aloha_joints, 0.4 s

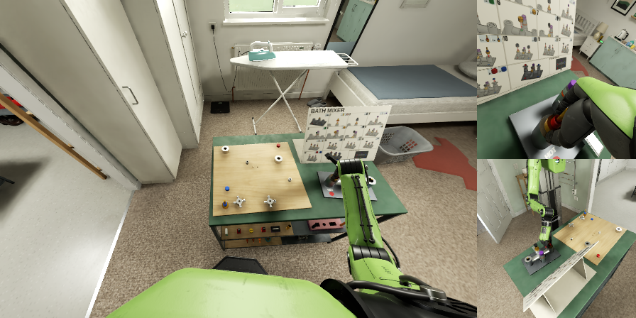R joints 16 27 85 -75 58, 551 -418 85, 10 7 -99, 54 -84 0, 13, tips 14 27 125, 16 66 126, 7 44 70, -10 42 62. Torso joints 786. Base. Camera 124 6 734, 60 5 -80, 9 -100 0
[0.273, 0.479, 1.485, -1.306, 1.014, 0.13, 0.014, 0.027, 0.125, 0.016, 0.066, 0.126, 0.007, 0.044, 0.070, -0.010, 0.042, 0.062, 0.786, 0.000, 0.000, 0.000]

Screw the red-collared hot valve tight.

[0.275, 0.477, 1.484, -1.308, 1.014, 0.19, 0.005, 0.025, 0.124, 0.024, 0.069, 0.126, 0.007, 0.044, 0.069, -0.010, 0.042, 0.062, 0.786, 0.000, 0.000, 0.000]
